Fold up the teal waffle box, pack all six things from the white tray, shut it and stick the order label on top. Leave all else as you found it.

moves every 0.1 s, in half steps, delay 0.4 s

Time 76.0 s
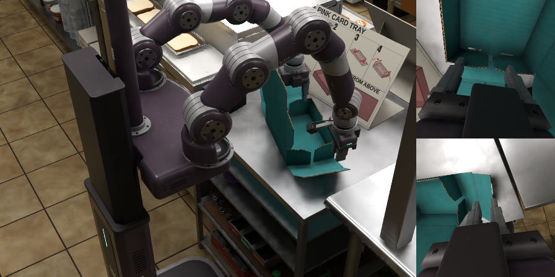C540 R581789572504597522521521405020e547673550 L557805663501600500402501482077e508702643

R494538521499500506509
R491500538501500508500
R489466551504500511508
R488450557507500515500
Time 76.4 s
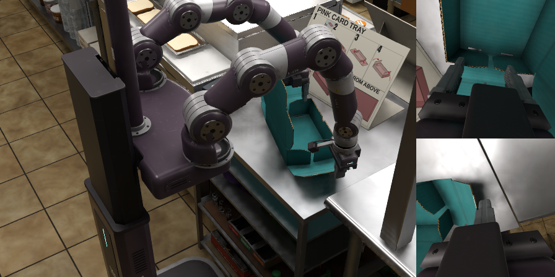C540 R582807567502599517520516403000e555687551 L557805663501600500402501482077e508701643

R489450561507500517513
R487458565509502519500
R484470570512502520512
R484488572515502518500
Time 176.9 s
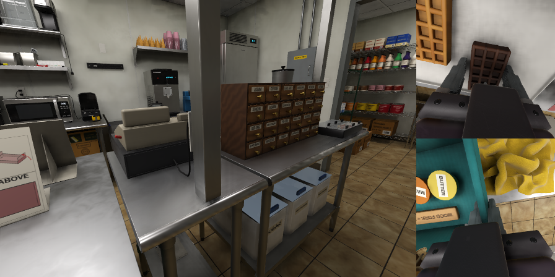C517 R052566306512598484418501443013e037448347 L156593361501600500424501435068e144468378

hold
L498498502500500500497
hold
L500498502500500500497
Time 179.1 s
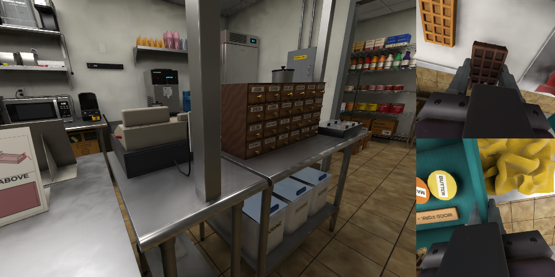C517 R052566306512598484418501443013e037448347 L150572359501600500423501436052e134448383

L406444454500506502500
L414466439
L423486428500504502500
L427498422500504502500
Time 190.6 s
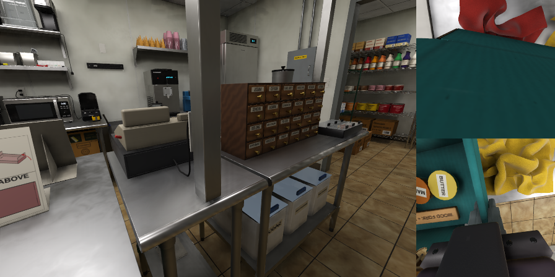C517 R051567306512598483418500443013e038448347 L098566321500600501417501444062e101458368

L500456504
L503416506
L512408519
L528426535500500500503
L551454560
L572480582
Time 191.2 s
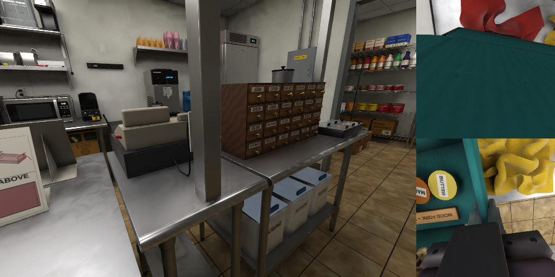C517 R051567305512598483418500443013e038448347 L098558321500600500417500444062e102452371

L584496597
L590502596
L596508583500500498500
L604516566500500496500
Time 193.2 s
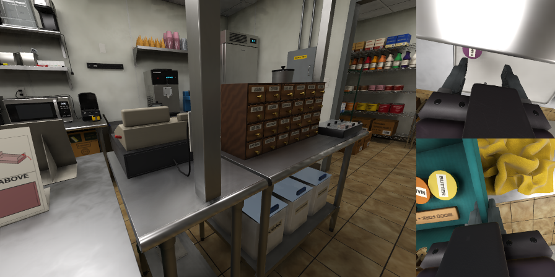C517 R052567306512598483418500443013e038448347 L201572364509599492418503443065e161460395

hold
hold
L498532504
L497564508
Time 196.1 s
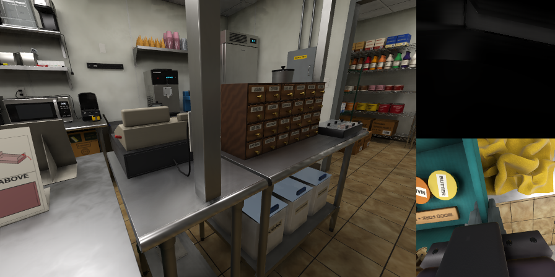C517 R052567306512598483418500443013e038448347 L205591366511599491417504444050e167476394

L437420529502506502500
L423430517502514504500
L403444493502526502500
L386456471500538502500
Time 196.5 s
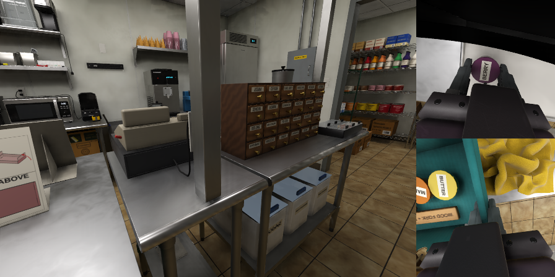C517 R052567306512598483418500443013e038448347 L199578370513599491418505444050e161459398

L377464460500546502500
L374466456500548502500
L372466456500548502500
L372464456500548502500
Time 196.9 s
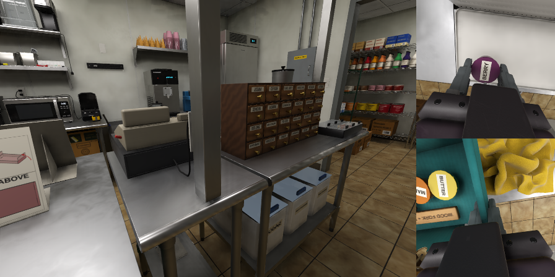C517 R052567306512598483418500443013e038448347 L182564371511599490411506456050e148445398

L372464456500548504500
L372466456500548504500
L374468454500548502500
L378470452498548502500
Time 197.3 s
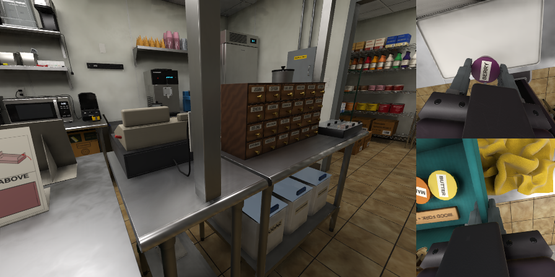C517 R052567306512598483418500443013e038448347 L156557361508599487401506488050e132437395

L382478441500548504500
L387486431500546504500
L392496422498546502500
L396500419498546502500
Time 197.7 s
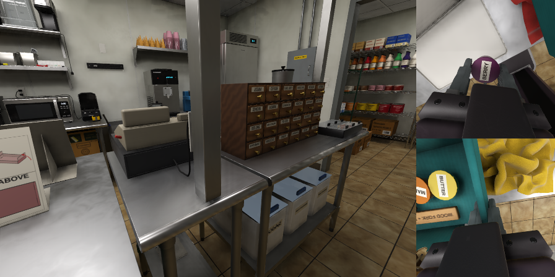C517 R051567306512598483418500443013e038448347 L134551353504599486402506518050e121434394

L400502417498546502500
L400502417498548502500
L400502417498548502500
L404500422498544502500
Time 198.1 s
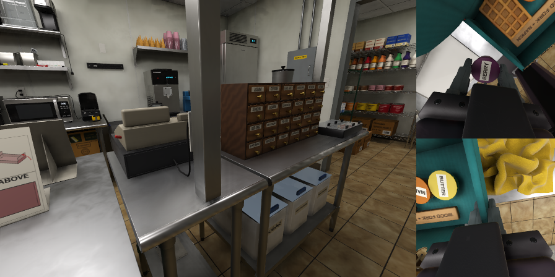C517 R051567306512598483418500443013e038448347 L108549336498599487415506553050e107437385

L438500451498528502500
hold
hold
hold
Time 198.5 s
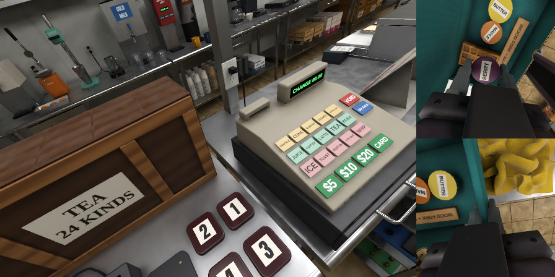C542 R957617471489598518586500551013e967498429 L919600461507599511557505418050e906497404

hold
L500536500
L496568503
L494566501500498500500
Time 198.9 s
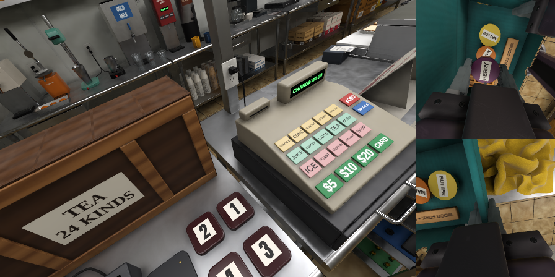C542 R956617471489598517586500551013e967498429 L924600465509599511550505414050e907499405

L496544499
L497526496
L499516496
hold
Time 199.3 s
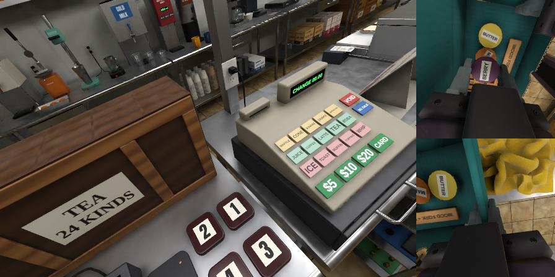C542 R957617471489598517586500551013e967498429 L924609465509599510550504414050e908506409

L500502498500500500514
L500500498500500500507
hold
hold
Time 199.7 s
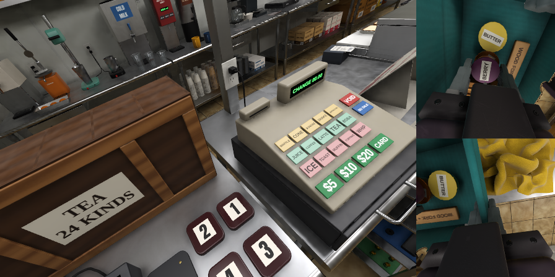C542 R957617471489598517586500551013e967498429 L924614465509599510551504414050e908509410

hold
hold
L499454496
L497414494
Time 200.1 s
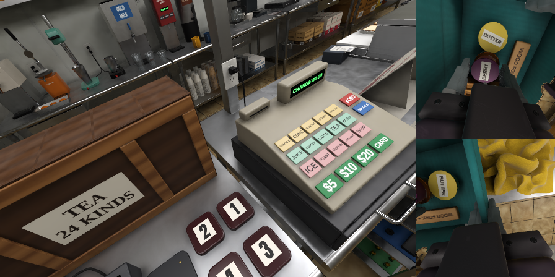C542 R957617471489598517586500551013e967498429 L924615466509599510551504414057e908509411

L485406483498492500500
L469424463496482501506
L444448437492468503500
L424470416489456504504
L411482403487448505500
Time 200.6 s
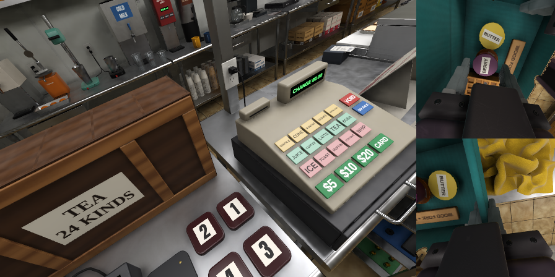C542 R957617471489598517586500551013e967498429 L923604465509599511551505414057e906500406

L406486399487446506504
L407486401489446506500
R495494497 L406488408493446505505
R484492489 L406488418496448503500
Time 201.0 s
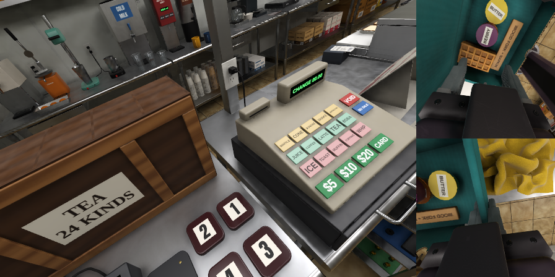C542 R957617471489598517586500551013e967498429 L913595454506600508568502427067e902490399

R470492481 L403488428500448502504
R463490476 L403488435504448501500
R463490476 L401488437507450503505
R463488478 L401490437507450503500
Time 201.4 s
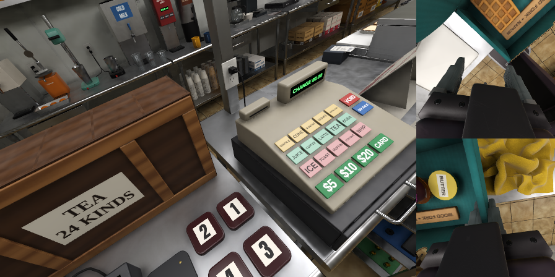C542 R956617471489598517586500551013e967498429 L894592434501600503591500458076e893481388

R463490478 L403490437507450503504
R463490478 L403488439505450503500
R466490480 L403488439504448501505
R477492486 L401488437506448501500
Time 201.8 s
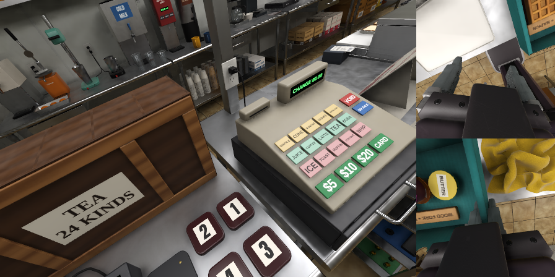C542 R949616466490598518586500551013e962496428 L872590419499600507600501498085e882475375

L408490440507452503500
L442492460503470504500
hold
hold
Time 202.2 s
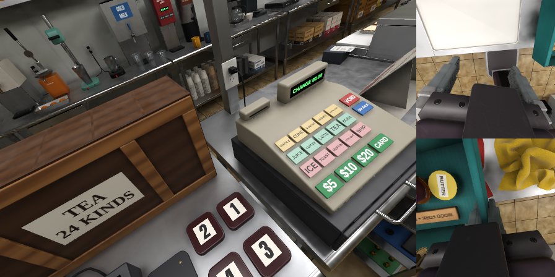C542 R942615462489598518586500551013e958494427 L852588407497599511594499535094e875473366

hold
hold
hold
R498492498
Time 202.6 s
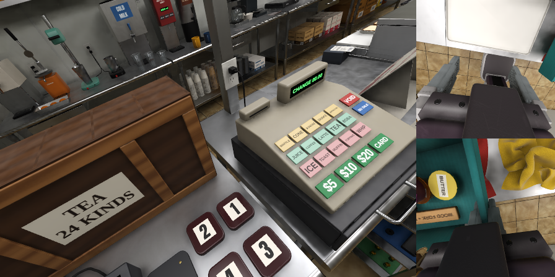C542 R941615461489598517586500551013e958494427 L842587400494599512586499551094e873473364

R498492500
R498492500
hold
R498494498501500504500
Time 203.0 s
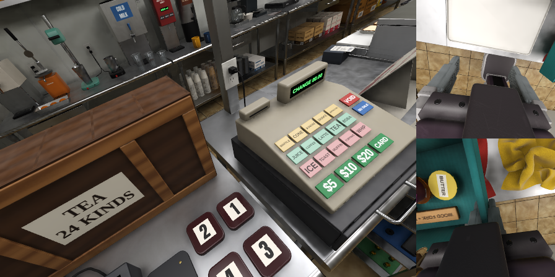C542 R941615462489598517586500551013e958494427 L842587400493599512586500551094e873473364

hold
B499501503
R498494500 B497505511
B493511523
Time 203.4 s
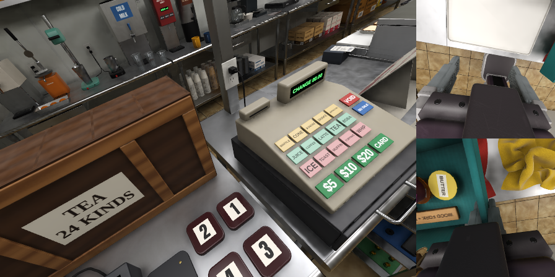C542 R941615462489598518586500551013e958494427 L842587400493599512586500551094e873473364

B489516536
B486521548
B483526558
B480529566
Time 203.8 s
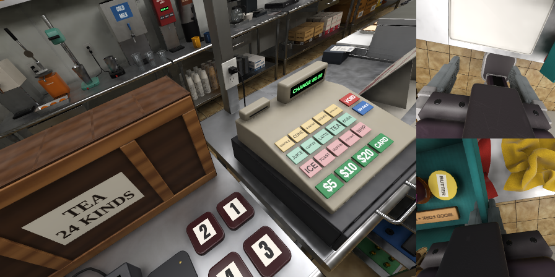C542 R939615461488598517585501553013e957494426 L841587397493599511585500553094e873473362

B477532572
B476534577
B475534579
B475534579
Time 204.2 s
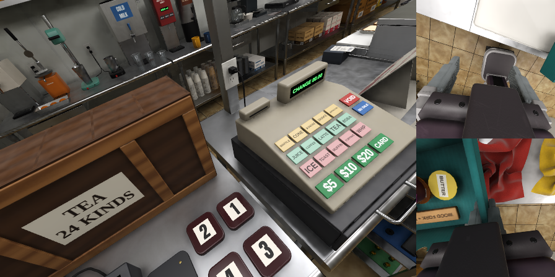C542 R915615446486598515574501567013e938494415 L829587366491599510575500566094e867473336

B476533577
B478531572
B480529566
L502498502 B483525557
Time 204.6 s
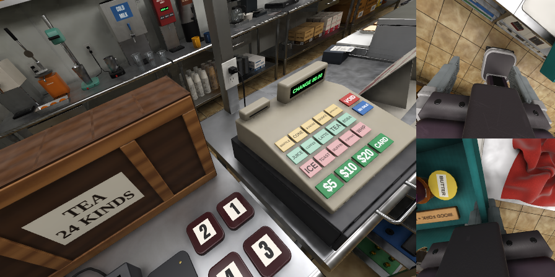C542 R888615421483598512557500582013e918494396 L823587324489599508558500582094e867473304

B486521547
B489516535
B493510523
B497504511
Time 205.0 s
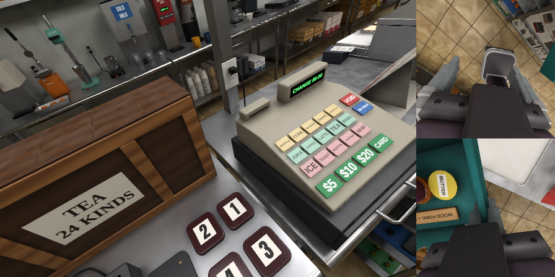C542 R871614396481598508540500591013e905494378 L825587287488599506541500591094e872473277

B503502506
R498496502 B510504509
B518507516
B525510524
